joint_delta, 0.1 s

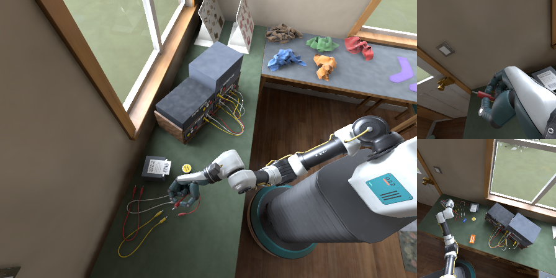R joints 48 4 88 5 -69 77, 718 -233 397, 67 60 -43, 63 -77 -10, 1, tips 18 34 106, 19 56 108, 7 45 64, -10 42 56, -22 41 51. Torso joints 366. Base. Camera 688 -100 1054, -22 -43 -88, -92 40 3

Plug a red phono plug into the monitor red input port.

R561499498484459560499t500503499i501496498m500500499r500500500l501499500 B500500500
